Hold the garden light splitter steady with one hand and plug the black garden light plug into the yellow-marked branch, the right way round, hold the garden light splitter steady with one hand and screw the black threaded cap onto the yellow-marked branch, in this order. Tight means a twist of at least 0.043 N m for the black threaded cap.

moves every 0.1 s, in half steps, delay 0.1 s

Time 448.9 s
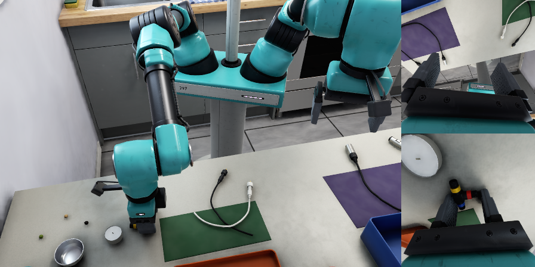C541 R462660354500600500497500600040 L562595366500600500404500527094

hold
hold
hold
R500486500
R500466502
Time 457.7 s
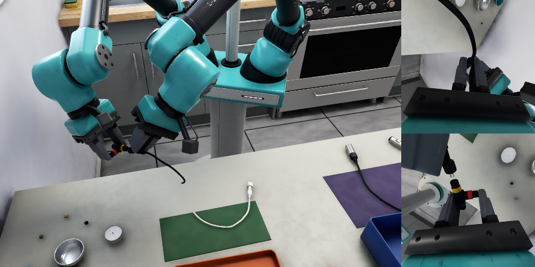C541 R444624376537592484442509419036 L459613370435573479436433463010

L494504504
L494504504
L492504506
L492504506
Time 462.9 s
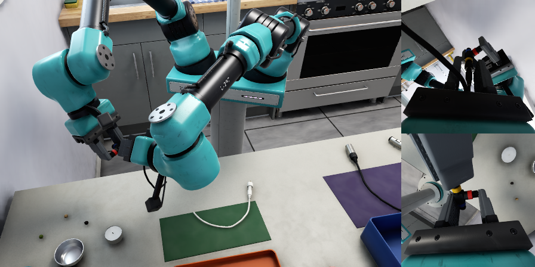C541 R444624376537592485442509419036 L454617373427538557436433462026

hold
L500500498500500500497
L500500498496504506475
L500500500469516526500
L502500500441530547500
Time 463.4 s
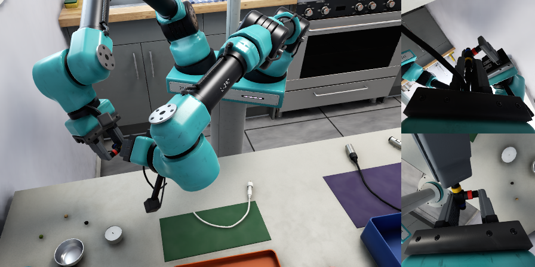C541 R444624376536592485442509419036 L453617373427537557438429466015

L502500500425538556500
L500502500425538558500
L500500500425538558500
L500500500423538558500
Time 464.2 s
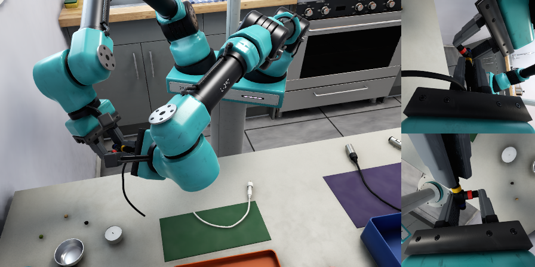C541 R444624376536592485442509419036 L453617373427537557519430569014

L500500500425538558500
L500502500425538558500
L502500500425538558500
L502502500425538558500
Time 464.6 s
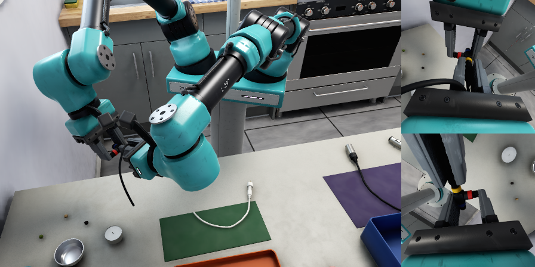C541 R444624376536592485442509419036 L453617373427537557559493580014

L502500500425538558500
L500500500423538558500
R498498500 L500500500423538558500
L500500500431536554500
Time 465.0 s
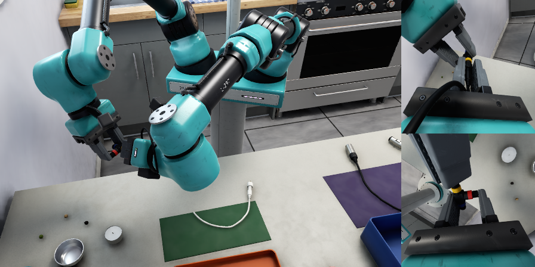C541 R444624376536592485442509419036 L453617373427537557564566539014

L502502500456522535500
hold
hold
hold
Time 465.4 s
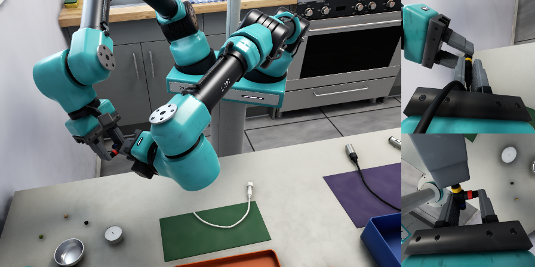C541 R444624376536592485442509419036 L453617373426537557551585511014

L500500500512496491510
L500500498527488478508
L500498498548476463500
L500498500565466448500
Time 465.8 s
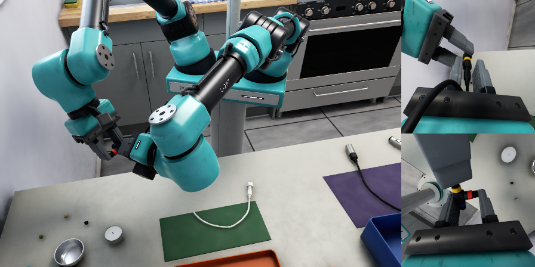C541 R444624376537592485442509419036 L453617373427537558557580521022

L500500500573462442500
L498500500577462440500
L500500500575462442500
L500500500577460442500
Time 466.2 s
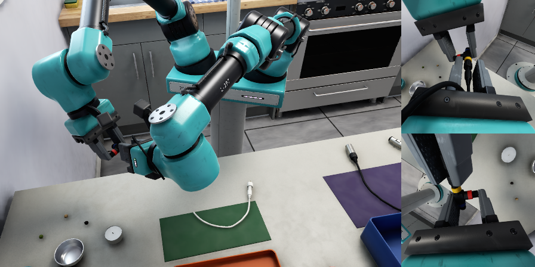C541 R444624376537592485442509419036 L453617373427537557566519572022

L500498500577462442500
L500500500577462440500
L500500500577462440500
L500500500575462442500
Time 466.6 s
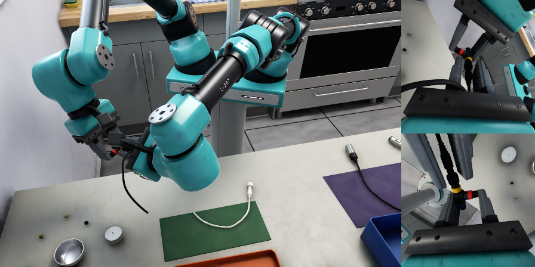C541 R444624376537592485442509419036 L453617373427537557535449578022

L500502500577460442500
L500500500575462442500
L500500500577462440500
L498500500577462440500
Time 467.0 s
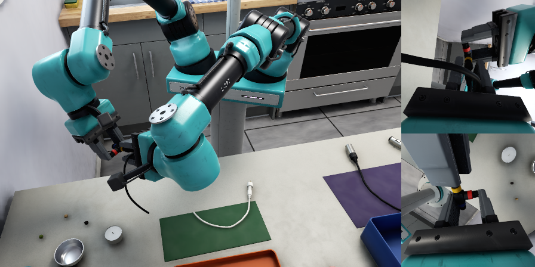C541 R444624376537592485442509419036 L453617373427537557484409539022

L500500500577460440500
L500500500575462442500
L500500500577462442500
L500500500577460442500
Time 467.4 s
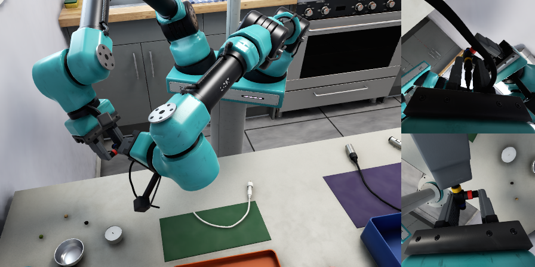C541 R444624376537592485442509419036 L453617373427537557441423475022

L500500500575460442500
L500500500575462442500
L500502500577462442500
L500500500579460439500
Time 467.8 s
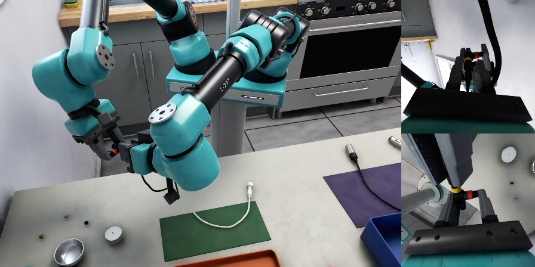C541 R444624376537592485442509419036 L453617373427537557433472432022

L500500500577462442500
L500500500575462442500
L500500500577460440500
L500498500577462440500
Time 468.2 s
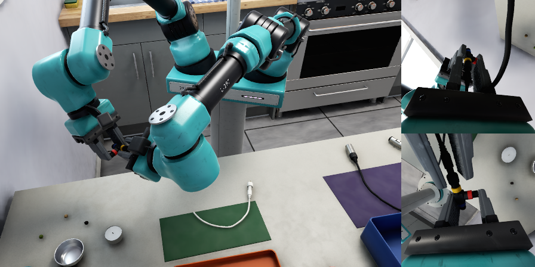C541 R444624376537592485442509419036 L453617373427537557465551422022

L500500500577462442500
L500500500565466450478
L500500500511494489500
L498500500454524535500
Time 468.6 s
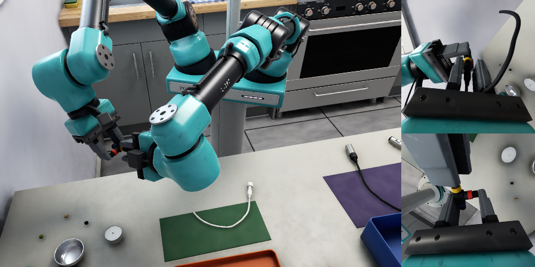C541 R444624376537592485442509419036 L453617373427537557507588453022

L498502500427536556500
L500500502421538561500
L500500502421540561500
L498500500421540561500
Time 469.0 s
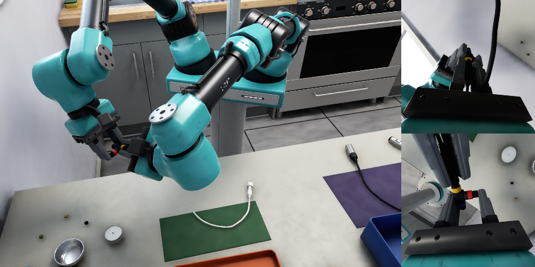C541 R444624376537592485442509419036 L453617373427537557467554422014

L498502500421540563500
L498502500421540563500
L500502500423540560500
L500500502421540561500
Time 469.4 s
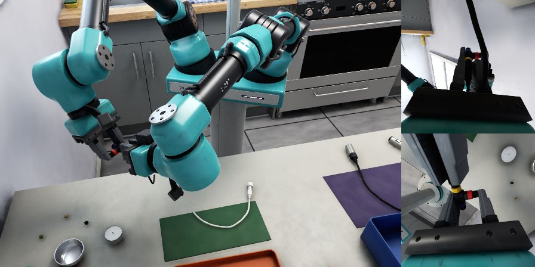C541 R444624376536592485442509419036 L453617373427537557433474431014

L498500502421540561500
L498500500421540559500
L498502500421540561500
L500500502421540563500
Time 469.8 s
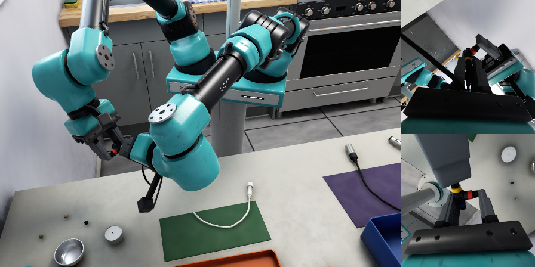C541 R444624376536592485442509419036 L453617373427537557446418484014

L500500502423540560500
L498500500421540561500
L498502500421540561500
L500502502421540561500
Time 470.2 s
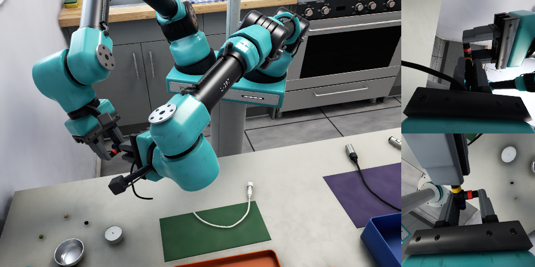C541 R444624376536592485442509419036 L453617373427537557492412546014

L500500502421540561500
L498500500419540563500
L498500500419540563500
L500502500421540561500
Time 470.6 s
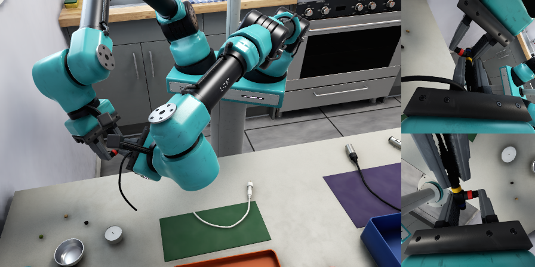C541 R444624376536592485442509419036 L453617373427537557543461581014

L500502502421540561500
L498502502421540561500
L498500500421540561500
L498500500423540560500
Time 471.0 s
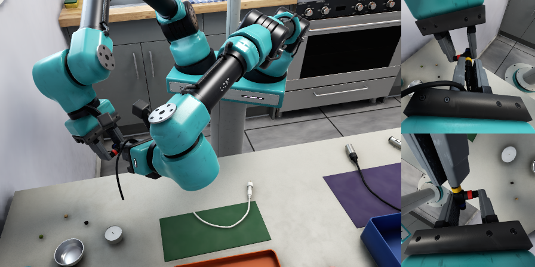C541 R444624376536592485442509419036 L453617373427537557568533565014

L500500500421540563500
L500502502425538558500
L500502500454522537500
L498500500483508513500
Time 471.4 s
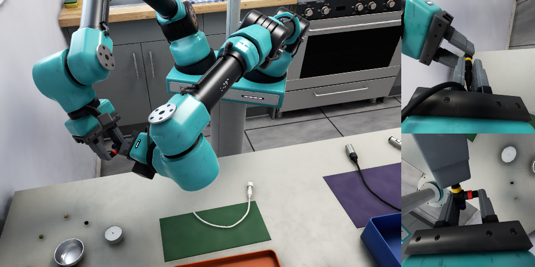C541 R444624376536592485442509419036 L453617373427537557553583514014

hold
hold
hold
L500502500533484474510
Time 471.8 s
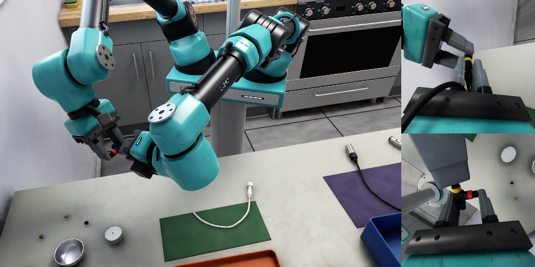C541 R444624376536592485442509419036 L453617373427537557552585511014

L500502500565466450508
L498500500579460439500
L500498500579460439500
L500502502579460439500
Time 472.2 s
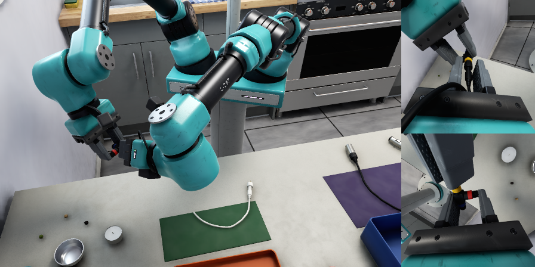C541 R444624376536592485442509419036 L453617373427537557567555550022

L500500500579460439500
L498500500581460437500
L500500500579460439500
L500500500577462440500
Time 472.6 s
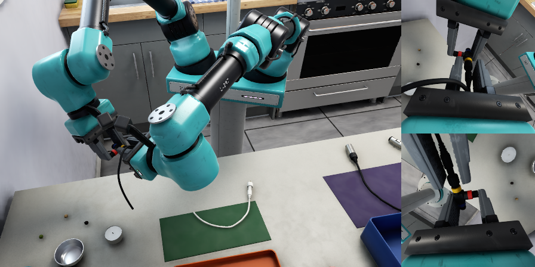C541 R444624376537592485442509419036 L453617373427537557555483582022

L500500500579462439500
L498502500579460439500
L500500500579460439500
L500500500577462440500
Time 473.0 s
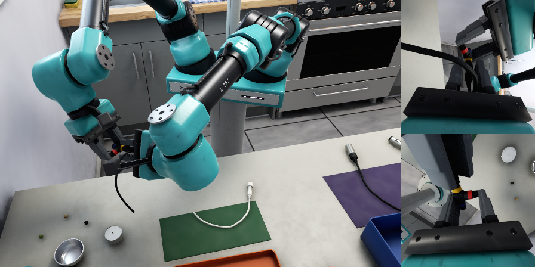C541 R444624376537592485442509419036 L453617373427537557503418557022

L500500500579460439500
L500500500579460437500
L500500500577460440500
L500500500581460439500
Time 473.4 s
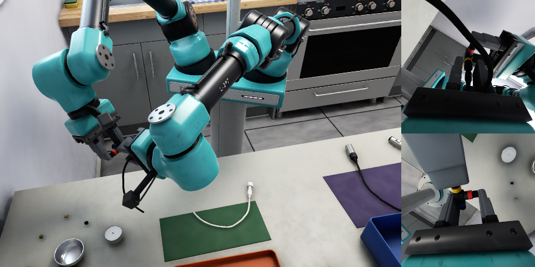C541 R444624376537592485442509419036 L453617373427537557458409506022

L500498500579460439500
L500502500579460439500
L500500500577460440500
L500500500579460439500
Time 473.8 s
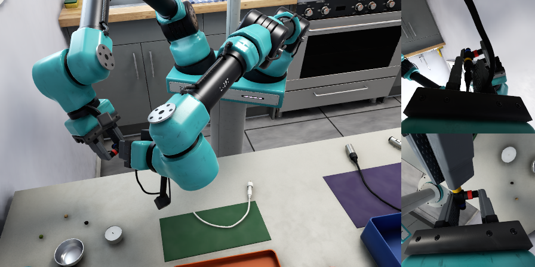C541 R444624376537592485442509419036 L453617373427537557432452445022

L500500500579460439500
L500500500579460439500
L500500500581460437500
L500500500581460437500
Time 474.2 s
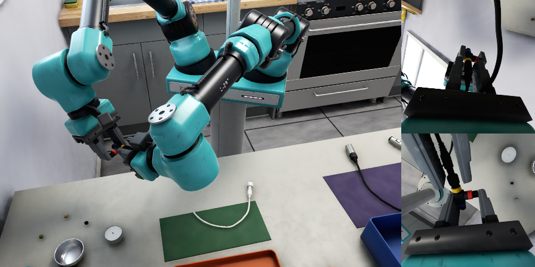C541 R444624376537592485442509419036 L453617373427537557453533418022

L500502500579460439500
L500500500579460439500
L500498500567466446478
L500500500512494491500
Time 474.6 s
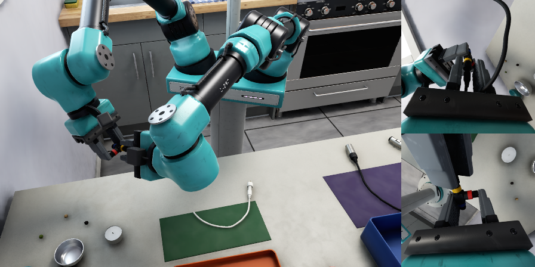C541 R444624376537592485442509419036 L453617373427537557502585448022

L498500500454522537500
L500502500427536556500
L500500500421540561500
L500500500421540561500
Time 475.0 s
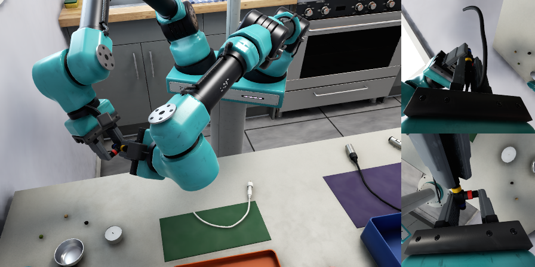C541 R444624376537592485442509419036 L453617373427537557473561426014

L498500500421540561500
L498500500423538560500
L500502500423538560500
L500500500421540561500
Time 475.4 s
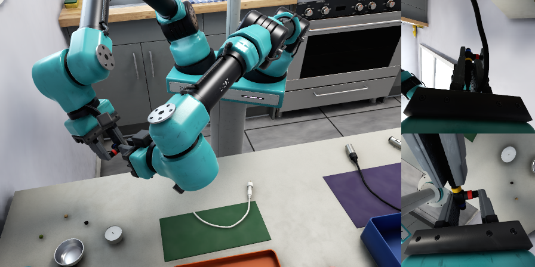C541 R444624376536592485442509419036 L453617373427537557439501421014

L500500500421540561500
L498500502421540563500
L500500502421540563500
L500500500421540561500
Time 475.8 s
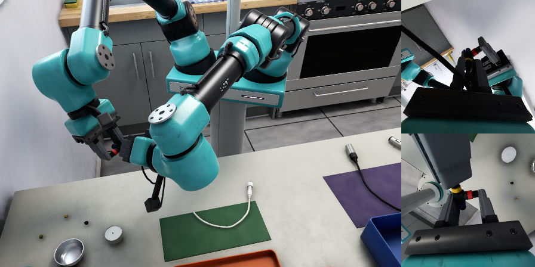C541 R444624376537592485442509419036 L453617373427537557439427468014

L500500500421540561500
L500502500423540558500
L500502500421540561500
L500500500421540561500
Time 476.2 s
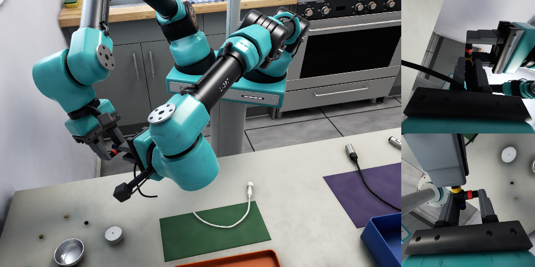C541 R444624376536592485442509419036 L453617373427537557479408532014

L500500500421540563500
L500500502423538560500
L500500500421540561500
L500500500419540561500
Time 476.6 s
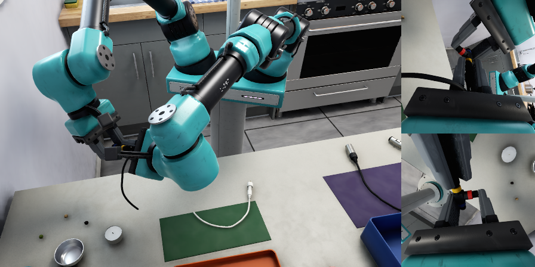C541 R444624376537592485442509419036 L453617373426537557532445577014

L498502500423538558500
L500500500423540560500
L500502500421542563500
L500500500421540561500
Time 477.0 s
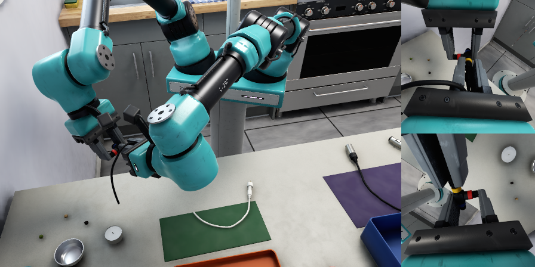C541 R444624376536592485442509419036 L453617373427537557564506577014

L500500500419540561500
L500500500421538561500
L500502500429536556500
L500500500456522535500
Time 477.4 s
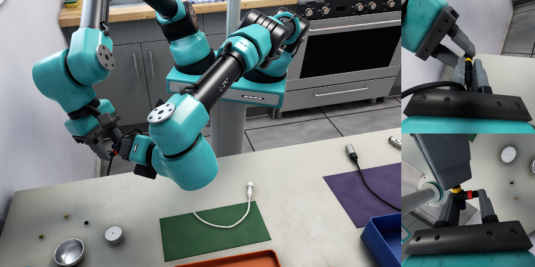C541 R444624376536592485442509419036 L453617373427537557562572533014

L500500500483508513500
L500500500
hold
hold
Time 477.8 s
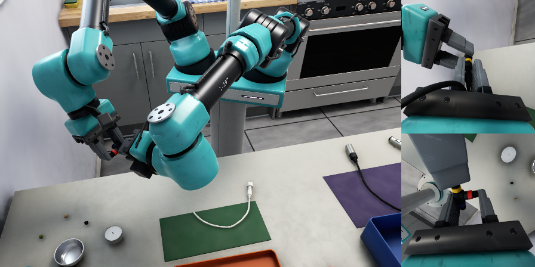C541 R444624376536592485442509419036 L453617373427537557552585511014

hold
hold
hold
L500500500533484476510
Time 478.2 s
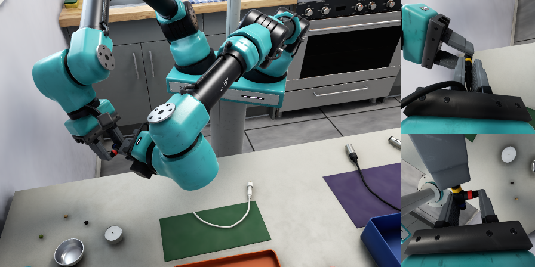C541 R444624376536592485442509419036 L453617373427537557552585511014

L500500500565468450508
L500500500579460439500
L498500500577460440500
L498500500579460437500
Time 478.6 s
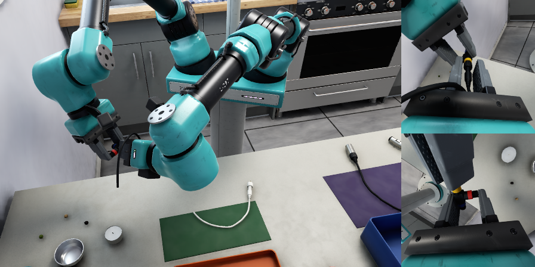C541 R444624376537592485442509419036 L453617373427537557568546557022

L500502500579462439500
L500500500579460439500
L500500500577460440500
L500498502579460439500
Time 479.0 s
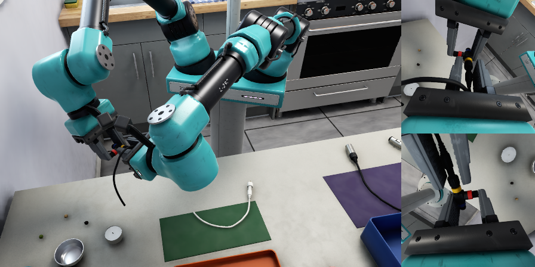C541 R444624376537592485442509419036 L453617373427537557555483582022

L500500500579460439500
L500500500579460439500
L500502500581460439500
L500500500579462439500
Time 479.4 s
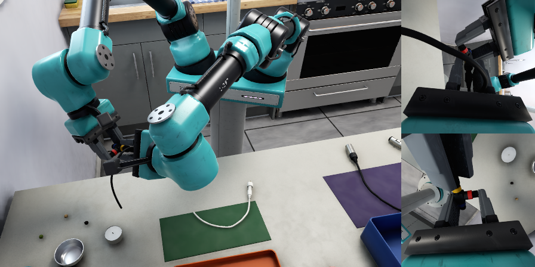C541 R444624376537592485442509419036 L453617373427537557503418557022

L500500500579460437500
L498500500577460440500
L500500500579460439500
L500502500579460439500
